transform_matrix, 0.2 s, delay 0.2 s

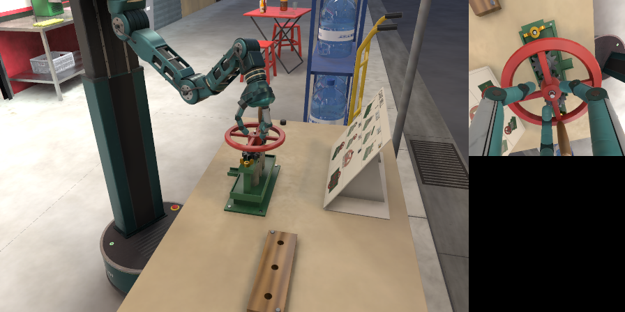R 634 52 219, -3 1 -100, -96 29 3, 47, tips 0 -30 152, 28 16 153, -28 16 152. Base. Camera 1319 -732 719, -62 61 -49, 72 70 -2
matrix: -0.292 -0.956 -0.031 0.634 -0.957 0.292 0.006 0.052 0.003 0.031 -1.000 0.219; gripper: 0.047; thumb: 0.000 -0.030 0.152; index: 0.028 0.016 0.153; middle: -0.028 0.016 0.152
base: 0.000 0.000 0.000

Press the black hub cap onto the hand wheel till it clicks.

matrix: -0.241 -0.921 0.307 0.621 -0.963 0.267 0.045 0.065 -0.124 -0.285 -0.951 0.284; gripper: 0.034; thumb: 0.000 -0.028 0.152; index: 0.025 0.014 0.152; middle: -0.024 0.014 0.152
